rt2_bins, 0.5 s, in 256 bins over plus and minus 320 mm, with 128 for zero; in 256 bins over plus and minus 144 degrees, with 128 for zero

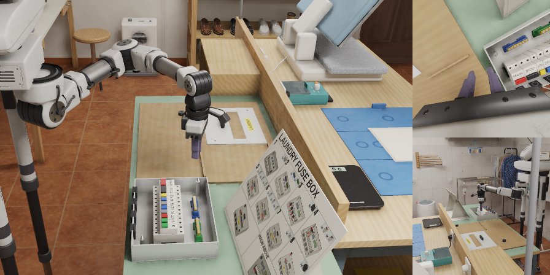R 675 -15 131, 1 0 -100, -27 -96 0, 28. Base. Camera 555 -1221 881, 11 86 -50, 99 -10 4

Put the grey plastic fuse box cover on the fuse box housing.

0 147 183 129 128 128 162 190 128 128 128
